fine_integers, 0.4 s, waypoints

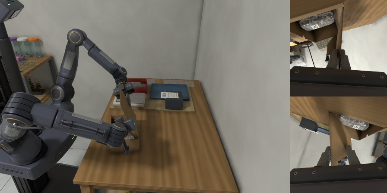R 532 -18 158, -11 90 -43, -87 -30 -39, 38. L 491 140 165, 44 -78 -43, 88 28 39, 7. Base. Camera 791 -772 741, -19 85 -48, 98 22 0
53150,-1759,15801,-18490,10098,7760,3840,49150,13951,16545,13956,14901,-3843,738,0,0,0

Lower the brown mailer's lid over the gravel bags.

50974,-2553,13715,-18170,7804,5262,3782,46928,13213,14812,14511,12878,-933,0,4,-4,0
